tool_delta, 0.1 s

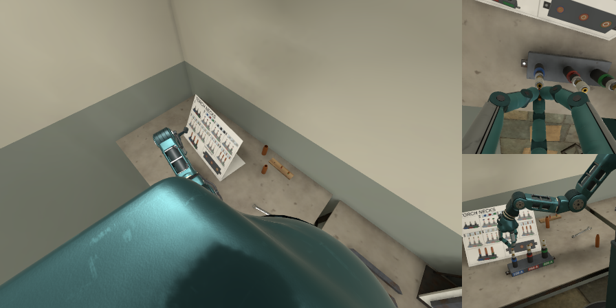R -265 695 416, -1 100 -1, 38 -1 -93, 2, tips 0 -9 151, 9 5 152, -7 4 152. Base. Camera 867, 0 85 53, 100 0 0

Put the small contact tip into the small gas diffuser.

R501499504500500500498t500507496i490493494m511494494 B500500500
